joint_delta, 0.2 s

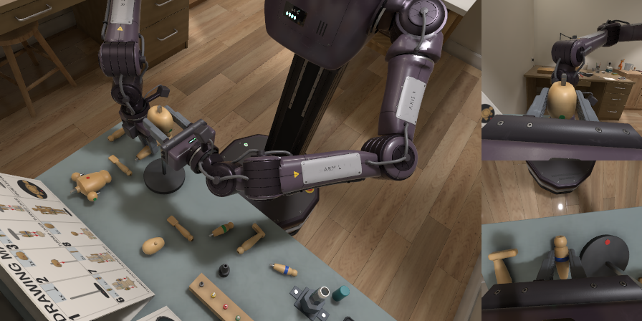R joints 84 42 -104 85 -67 7 -43, 508 -188 21, -6 19 -98, 6 98 19, 23. L joints 54 25 -59 76 -41 41 42, 542 -104 235, -10 -100 0, -100 10 0, 46. Torso joints 721. Base. Camera 887 284 827, -52 -26 -81, -60 79 13

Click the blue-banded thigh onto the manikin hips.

R519515515521477510517477 L500501500501500500501490
